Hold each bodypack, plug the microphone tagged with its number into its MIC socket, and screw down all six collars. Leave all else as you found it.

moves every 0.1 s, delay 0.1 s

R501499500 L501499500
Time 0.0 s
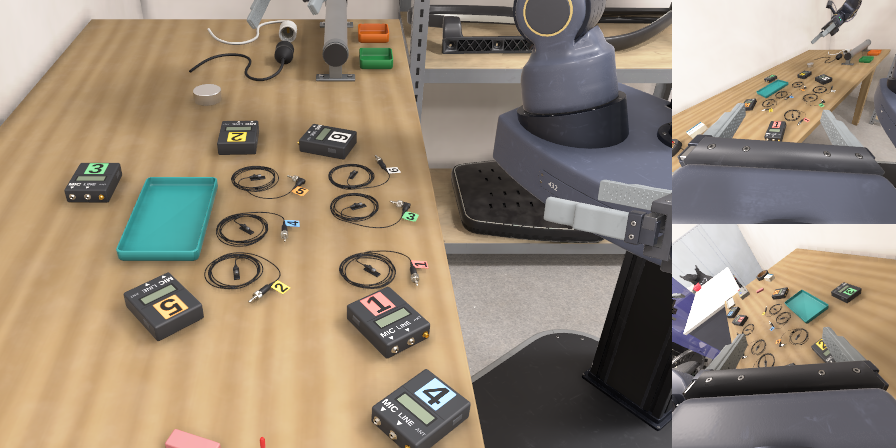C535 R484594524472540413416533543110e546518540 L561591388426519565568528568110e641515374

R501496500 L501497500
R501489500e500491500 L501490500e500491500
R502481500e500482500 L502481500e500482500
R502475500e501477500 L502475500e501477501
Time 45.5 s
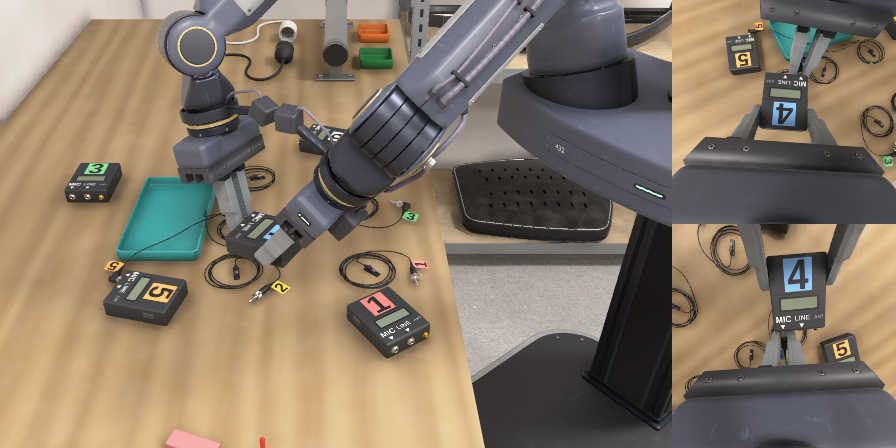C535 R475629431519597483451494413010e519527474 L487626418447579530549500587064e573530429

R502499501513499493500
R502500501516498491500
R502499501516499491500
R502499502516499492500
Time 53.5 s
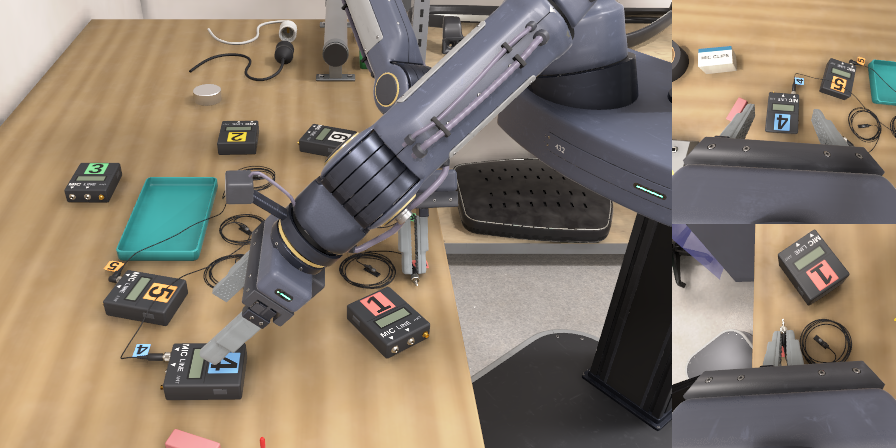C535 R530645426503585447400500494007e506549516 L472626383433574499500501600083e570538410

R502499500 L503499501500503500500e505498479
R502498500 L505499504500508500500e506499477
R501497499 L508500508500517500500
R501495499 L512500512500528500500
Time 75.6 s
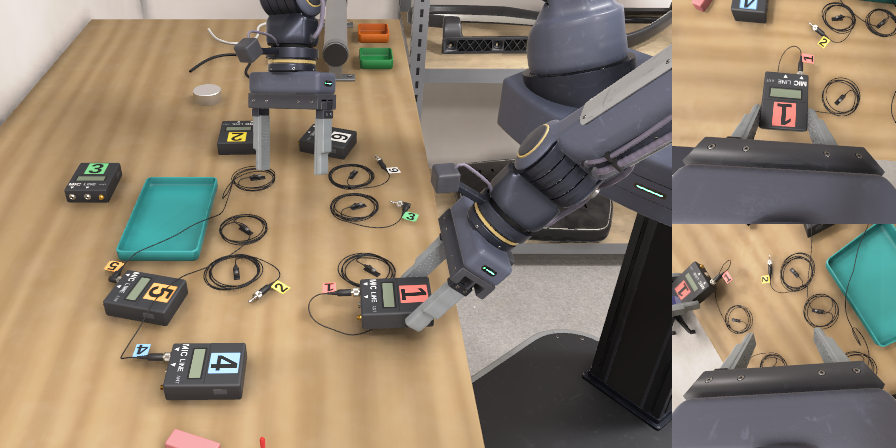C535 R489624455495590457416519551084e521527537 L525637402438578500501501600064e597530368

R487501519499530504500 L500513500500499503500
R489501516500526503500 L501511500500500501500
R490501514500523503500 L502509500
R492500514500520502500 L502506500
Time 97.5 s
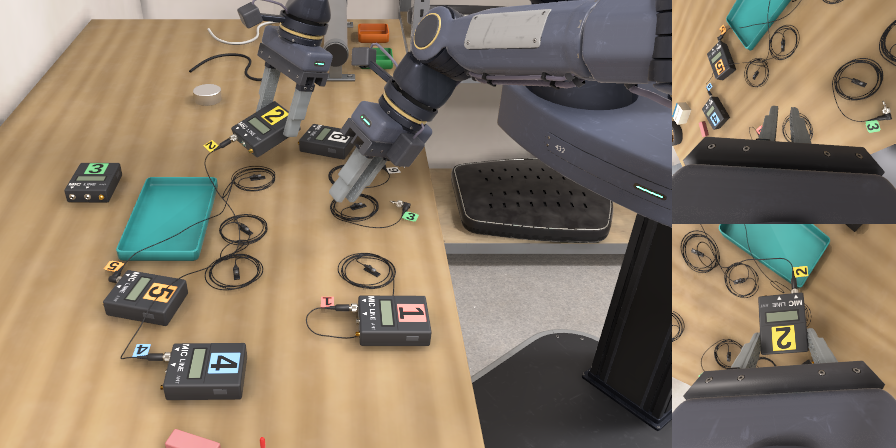C535 R481622488470595489446493584064e539498504 L507624439448585492558542570017e579548380

R472523549493531512500 L519504521508464498500
R474526546493528515500 L519504521509463499500e485509529
R478525539494523515500e477531543 L518504521508464501500e487511527
R484524528495517512500e481532541 L519504522508463503500
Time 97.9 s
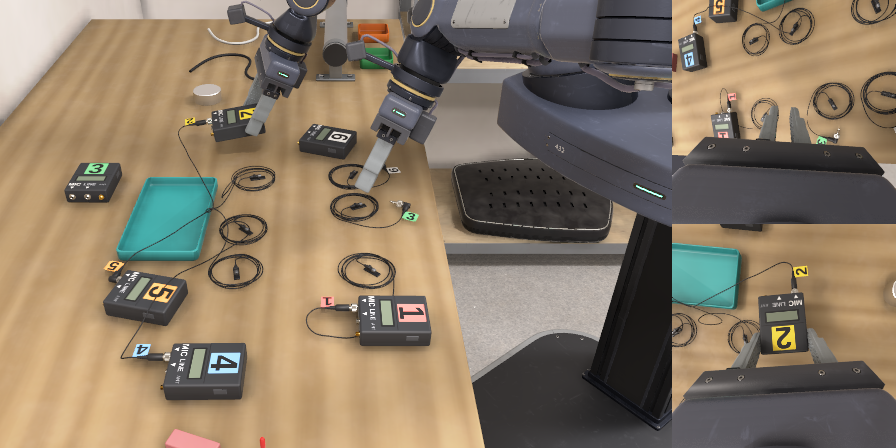C535 R467634510449586497492498600064e526511519 L515626450460588475506529595017e570551396

R492520515498509507500e486526528 L519504522508464504500
R498516504499503503500 L519504521508464504500
R501516500 L518504521507463505500
R501512500500500501500 L518504522505464506500
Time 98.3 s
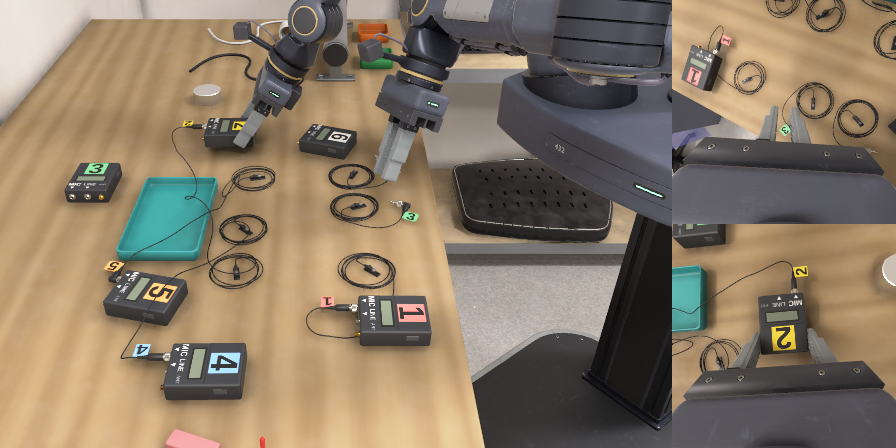C535 R465642514444583500500501600064e522518527 L522627458469589467460519590017e567554405

R501505499 L518504522504464508500
L519503522503465508500
L518503521503465508500e497511529
L515502518502470507500e498512525
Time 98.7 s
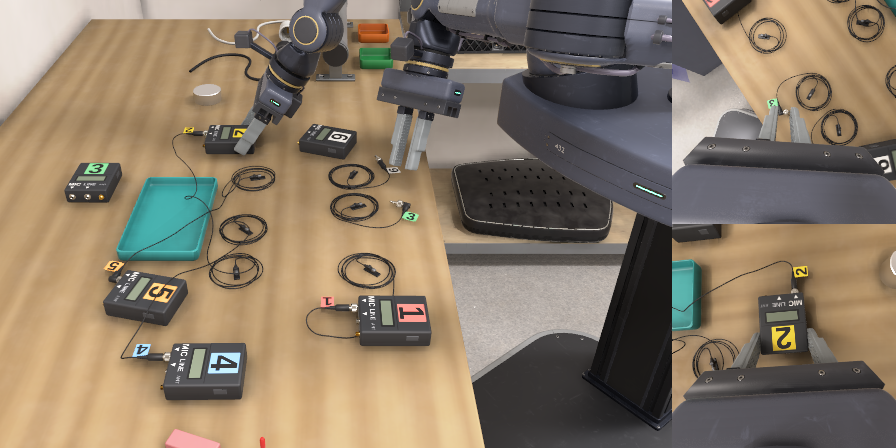C535 R465644514444583500500500600064e521522528 L530629469480588458414506551017e564558421

L511502513502479505500e499506518
L507501508501488503500e501498510
L504500502501495501500e501495504
Le500499501
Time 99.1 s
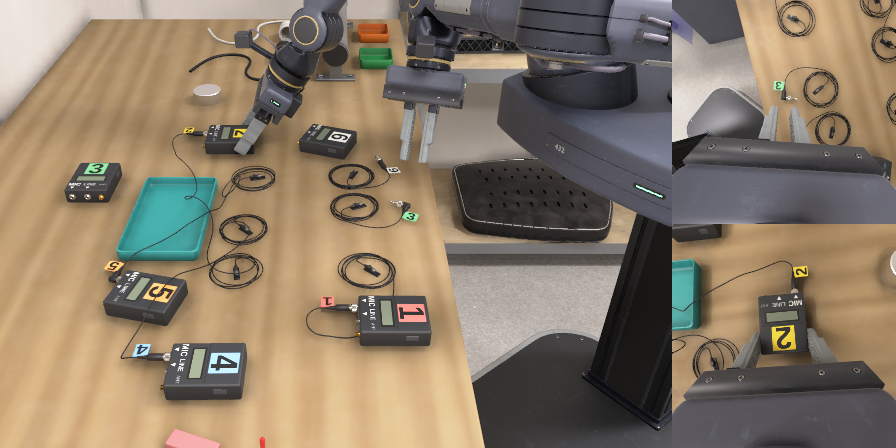C535 R465644514444583500500500600064e521522527 L533630473485588456405501532017e564559426

hold
L501500500
R501499500500500500519
hold
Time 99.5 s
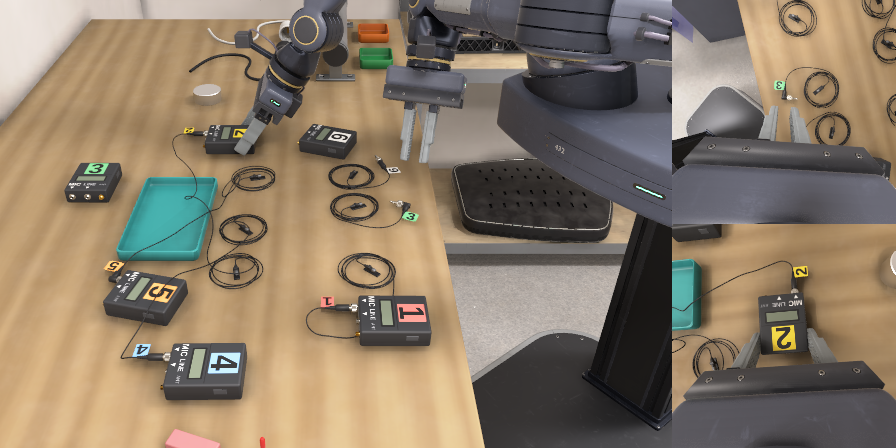C535 R465644514444583500500500600064e521522527 L533630473486589456405501532017e564559426

hold
hold
hold
hold
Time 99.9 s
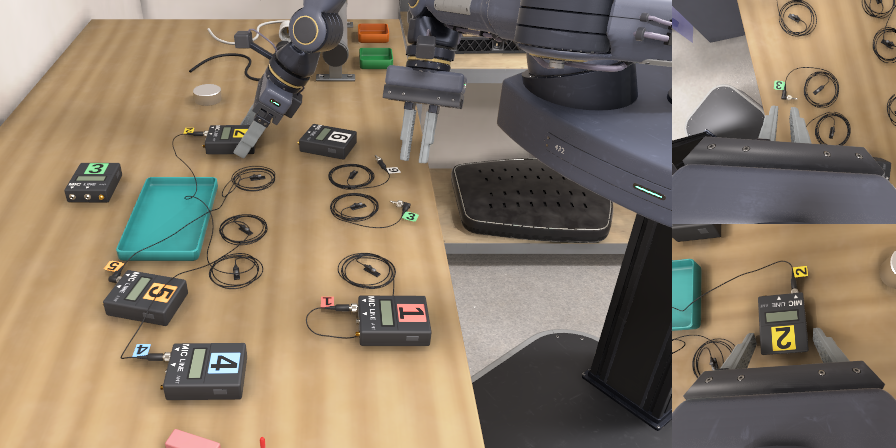C535 R465644514444583500500500600083e521522528 L533630473486589456405501532017e564559426

R502493500
R505483500 L501501499
R498475494500496501500 L501502499
R483471485500488503500 L501503499
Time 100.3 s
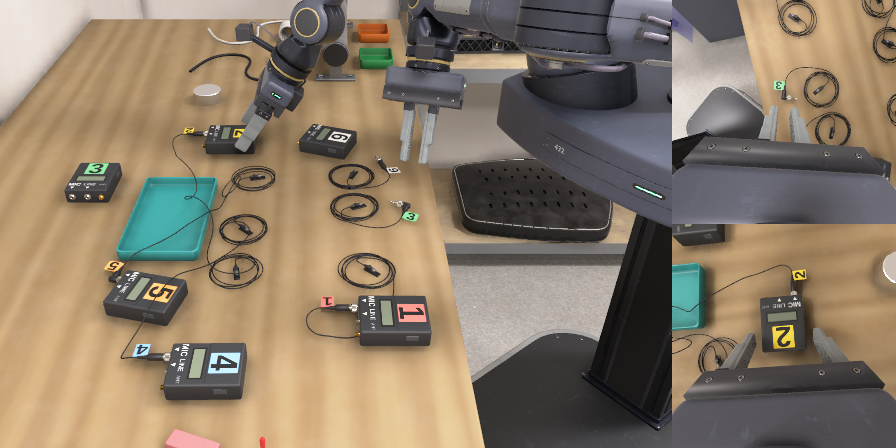C535 R466640514444583500500500600083e522519527 L533631472486589456405501532017e564559426

R467476477499480505527 L501504498
R455486471499475506500 L500506498
R450494468498473506500 L500506498499500501500
R448496466498472506500 L500507497
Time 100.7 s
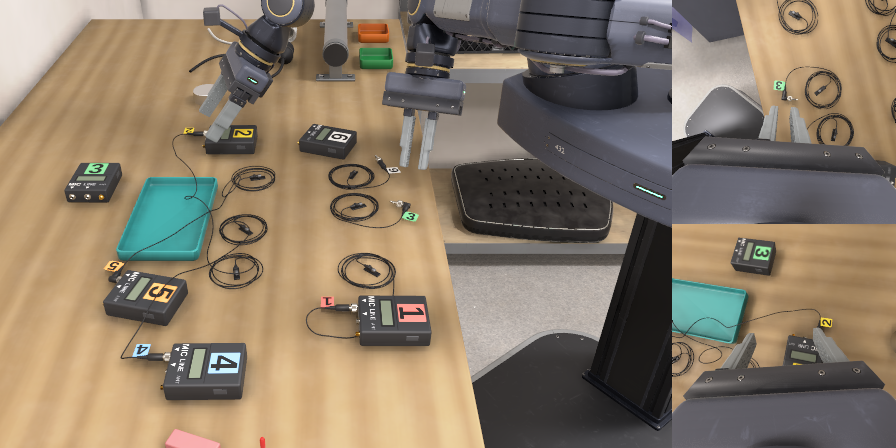C535 R447632501442578477464500593083e523522534 L533634472485588455405500532017e564561426

R449495468497472506500 L500506498
R449494467496472506500 L501506497
R452495471495474506500e481566513 L501506498
R460497474495477505500e481564499 L501504498
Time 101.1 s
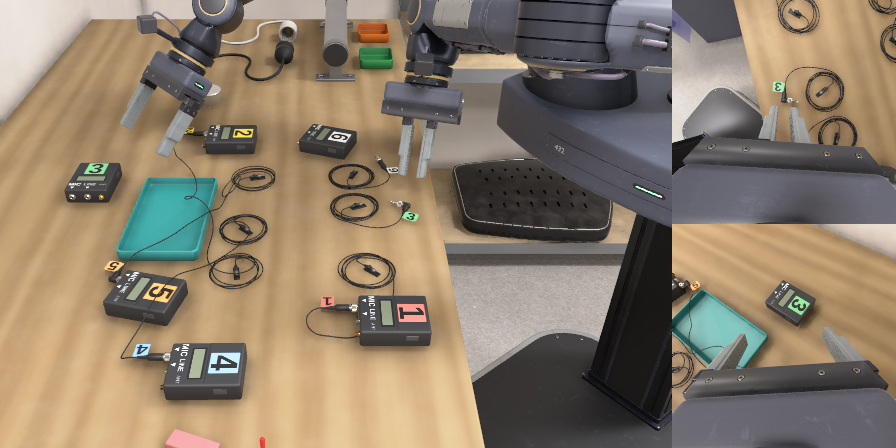C535 R425630487451572452430500572110e515545542 L532637471485588455405500532017e564562425

R465499478496480504500e480558483 L501503499
R476506481497487503500e482546476 L501502499
R487515486498494502500e488534479 L501502499
R495513493499498501500e495521488
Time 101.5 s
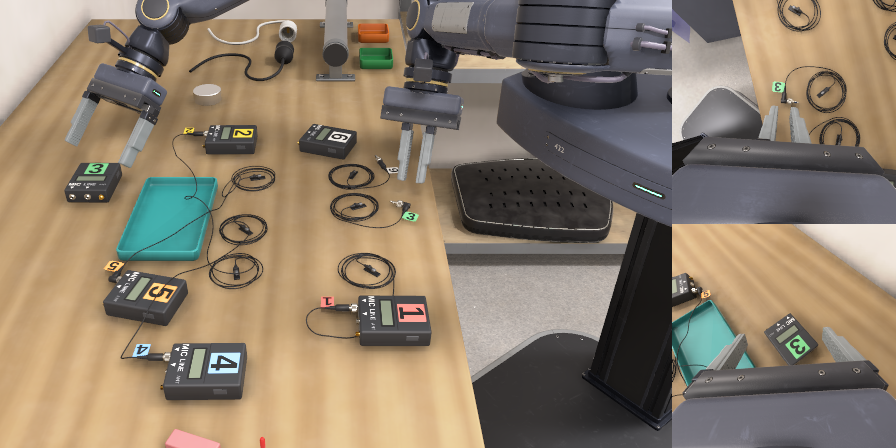C535 R414633480460569439417500556110e509562536 L532638470485588455405500532017e564563425

Re498509495
hold
R502499499
hold
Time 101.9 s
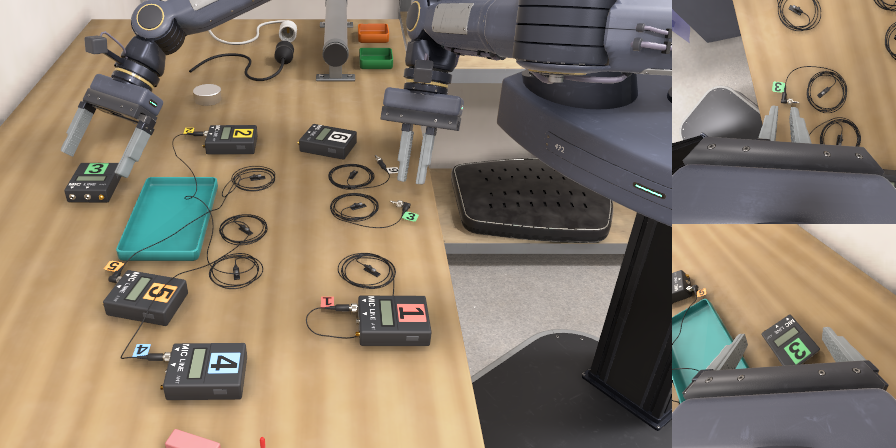C535 R413635479460568439416500555110e508567533 L532638470485588455405500532017e564563425

hold
R502499500
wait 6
R502498500
hold
hold
R499504499 L499503490500501500500
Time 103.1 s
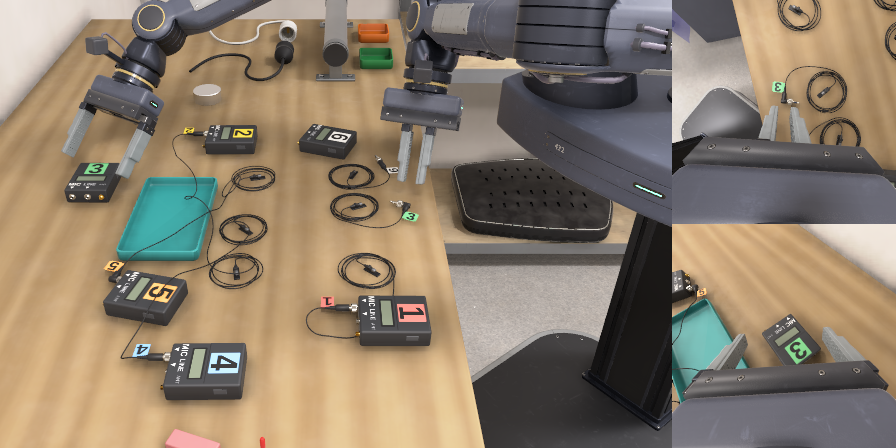C535 R413635479460568439417500555110e508567533 L532638470485588455405500532017e564563425

R496510499501501500500 L496507481
R496513497 L495509478501501501500
R498512498 L497510482
R500512498 L499511489500501500500
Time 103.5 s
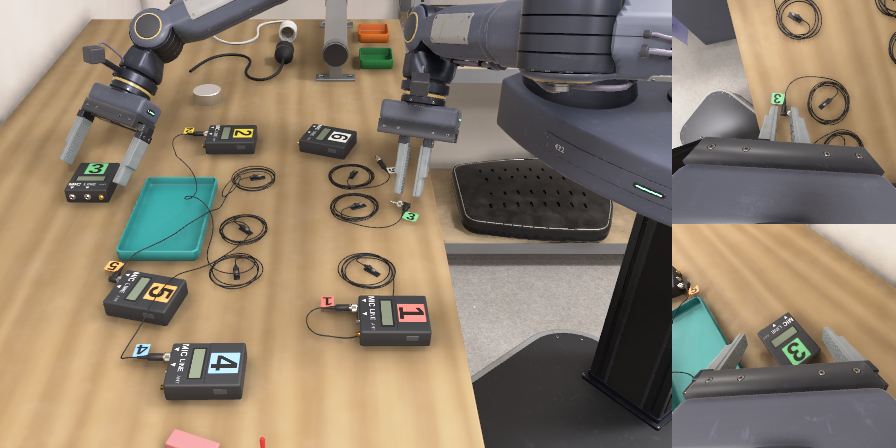C535 R411640479459569440417500556110e507571530 L530641463484588456406499533017e564564418

R500510499 L500510495
R501505499 L500506498
hold
hold
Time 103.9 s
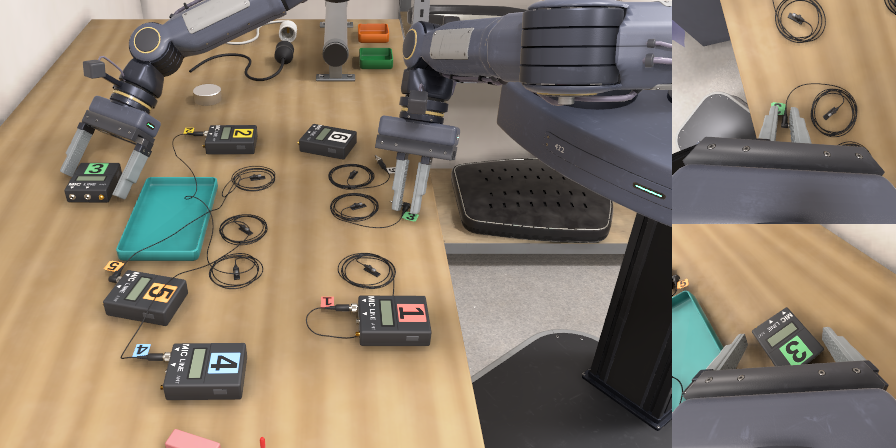C535 R411644478459568440417500556110e507574528 L530645461484588456406500534017e564565418

R502499500500500500460 L502499500500500500483
R502499500500500500460
R501499500500500500460
R501498500
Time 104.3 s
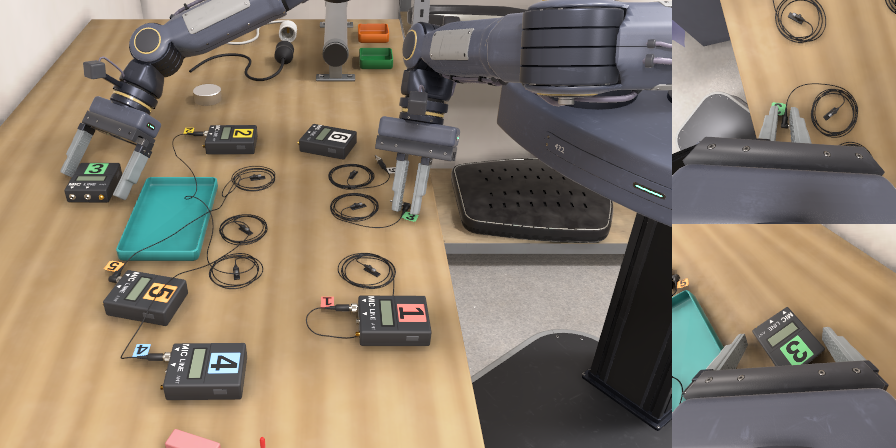C535 R411644478459569440417500556110e507574528 L530645461484588456406500534017e564565418

R502498499500500500460
R502498500500500500460
R501499500500500501460
R501499500500500501490
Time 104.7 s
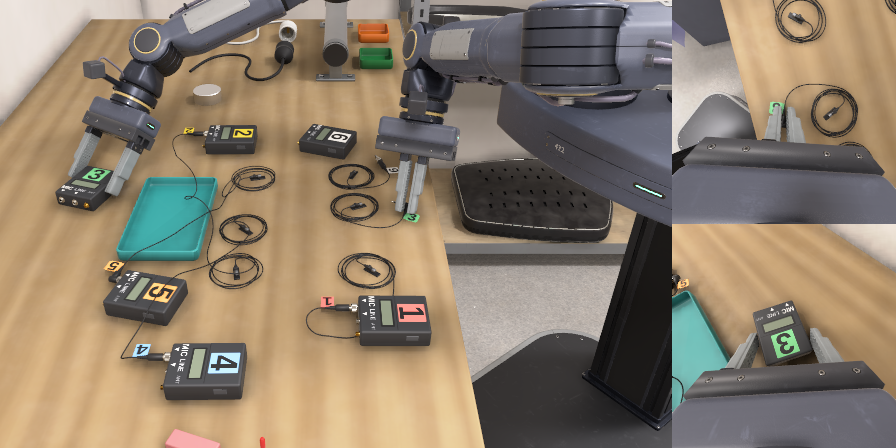C535 R411644478460569439417500556072e507574528 L530645461484588456406500534007e564565418

R502499500500500500460
R502499500500500500490
R502499500500500500490
R502499500500500500490
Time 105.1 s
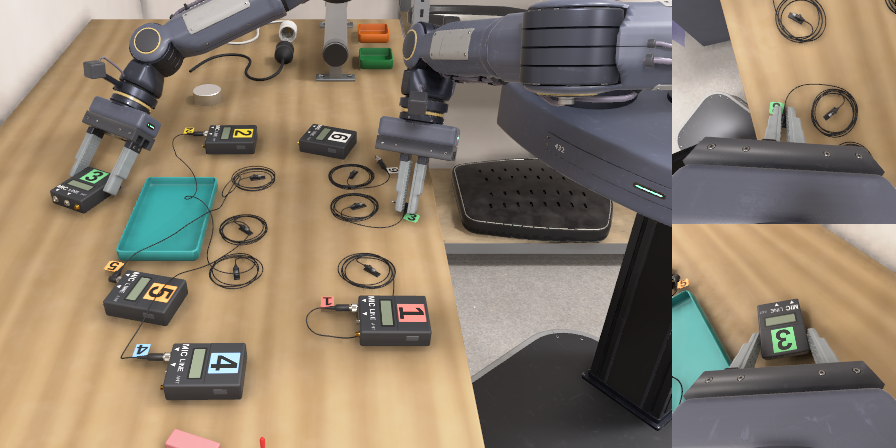C535 R411644478459568439417500556067e507574528 L530645461484588456406500534007e564565418

hold
hold
hold
hold
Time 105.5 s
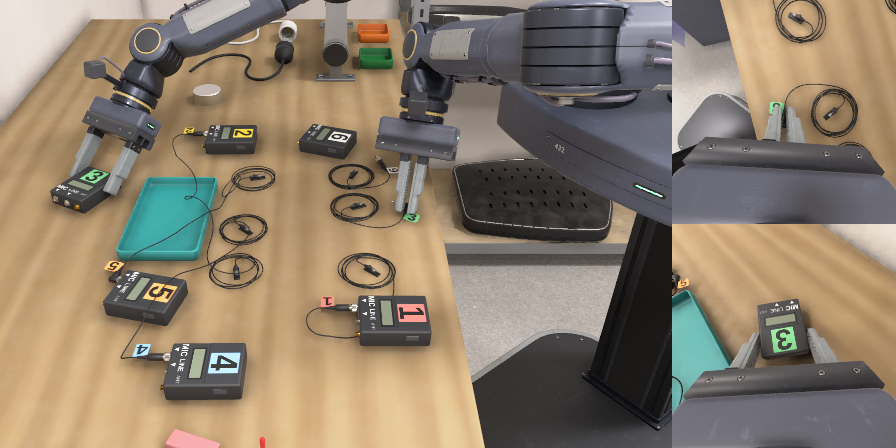C535 R411644478459568439417500556066e507574528 L530645461484588456406500534007e564565418

hold
R501499500500500500510
R501498499500500500504
hold
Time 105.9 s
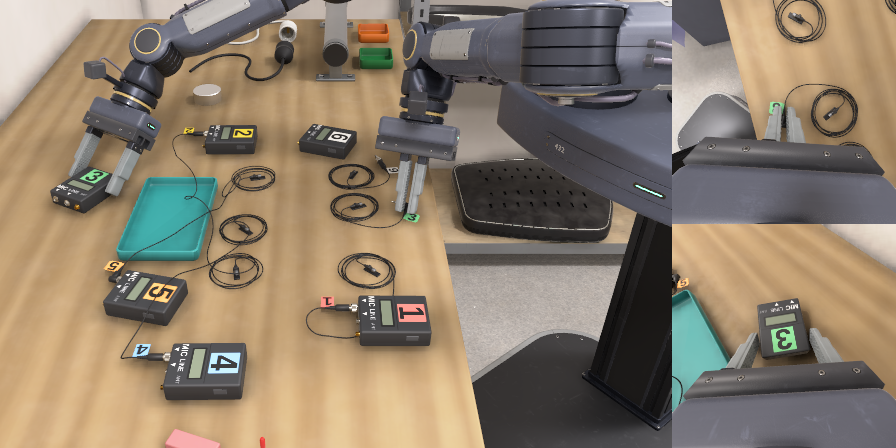C535 R411644478459568439417500555076e507575528 L530645461484588456406500534007e564565418

R502498500500499500500
R502499500500495500500
R502499499500491500500
R502499499500493500500
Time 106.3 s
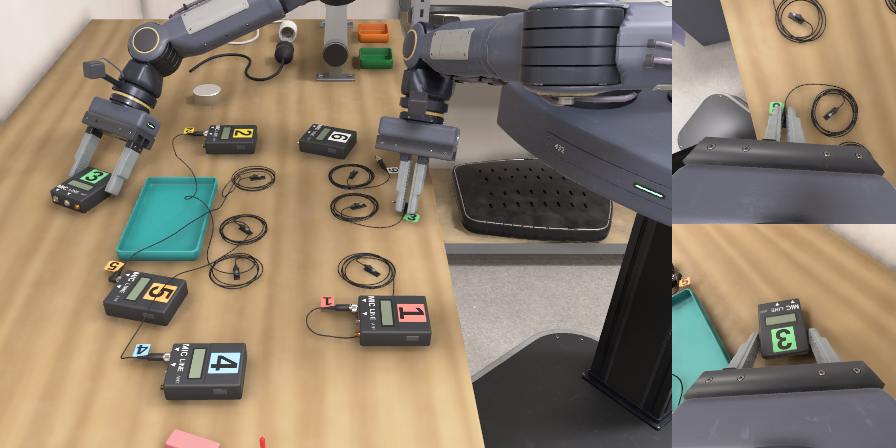C535 R411644478463568437414500551070e506577525 L530645461484588456406500534007e564565418

R503499499
hold
R502498500500500501460
R502499500500500500460
